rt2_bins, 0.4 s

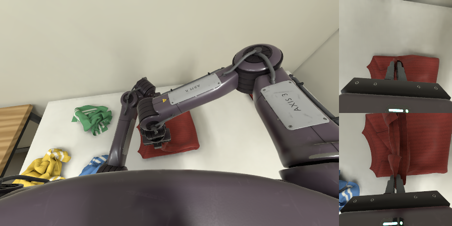R 325 55 929, 9 1 -100, 17 -98 0, 4. L 531 93 931, 24 -3 -97, 15 -99 7, 7. Base. Head 0 58. Camera 125 1 1522, 53 0 -85, 0 -100 0

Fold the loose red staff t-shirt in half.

0 123 153 102 126 135 128 255 122 153 102 116 133 126 241 128 128 128 128 128
